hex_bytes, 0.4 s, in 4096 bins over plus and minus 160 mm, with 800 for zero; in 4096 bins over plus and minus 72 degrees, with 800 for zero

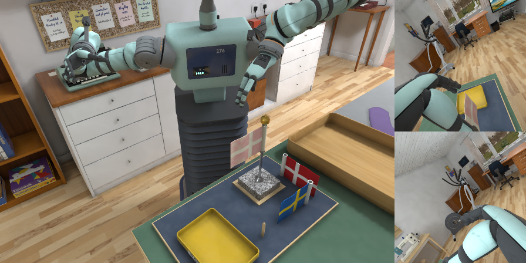R -295 240 652, 76 9 -65, -65 11 -75, 81, tips 13 -10 103, 18 89 104, 3 90 105. L 115 341 647, -21 98 6, 50 5 87, 81, tips 13 10 103, 20 -89 104, 6 -89 105. Base. Camera 689, -4 57 82, 100 6 0

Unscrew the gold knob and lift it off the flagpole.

8008008008008008000008008008008008008008008008005958418027CD6E4733000800800800800800800800800800800800800
